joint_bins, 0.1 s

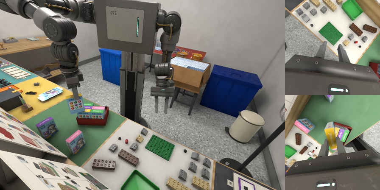R joints 101 16 -113 106 -69 4 46, 490 -126 208, 0 0 -100, -74 -67 0, 24. L joints -6 2 5 140 -21 -99 -150, 423 286 158, 57 13 -81, 23 -97 0, 36. Torso joints 814. Base. Camera 935 256 592, -81 -11 -57, -20 98 8

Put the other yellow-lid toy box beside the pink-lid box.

130 118 128 140 130 124 171 49 128 128 128 128 128 128 127 84 128 128 128 128
